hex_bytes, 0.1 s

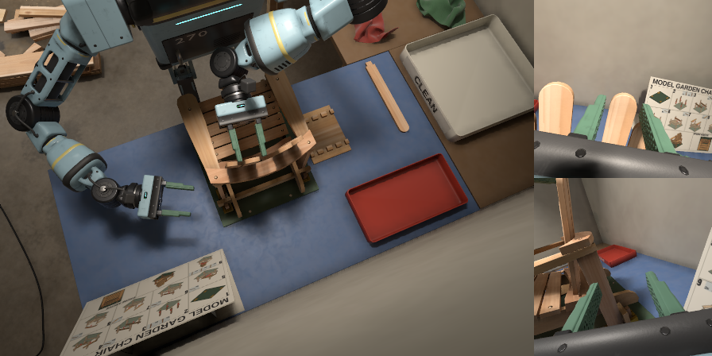R -186 937 209, 99 8 -7, -8 3 -100, 60. L -13 755 279, 24 27 -93, -96 -4 -26, 46. Base. Camera 1112, 3 96 28, 100 -3 0

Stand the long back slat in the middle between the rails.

80080080080080080073A8487A1799800800800957800800800
